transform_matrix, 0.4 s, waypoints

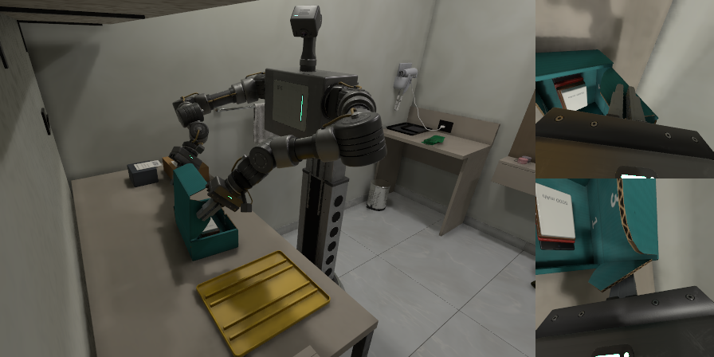R 605 -46 164, 64 34 -69, 71 6 70, 0. L 604 204 163, 65 -33 -68, 71 -5 70, 8. Base. Camera 867 903 633, -52 -74 -43, -82 57 2
right matrix: -0.279 0.712 0.644 0.605 0.940 0.064 0.336 -0.046 0.198 0.699 -0.687 0.164; gripper: 0.000
left matrix: 0.267 0.713 0.648 0.604 0.941 -0.050 -0.333 0.204 -0.205 0.699 -0.685 0.163; gripper: 0.008
base: 0.000 0.000 0.000

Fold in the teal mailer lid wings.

right matrix: -0.018 0.899 0.438 0.621 0.843 -0.222 0.490 -0.048 0.538 0.378 -0.753 0.177; gripper: 0.056
left matrix: 0.011 0.895 0.445 0.620 0.837 0.236 -0.494 0.206 -0.547 0.378 -0.747 0.175; gripper: 0.064
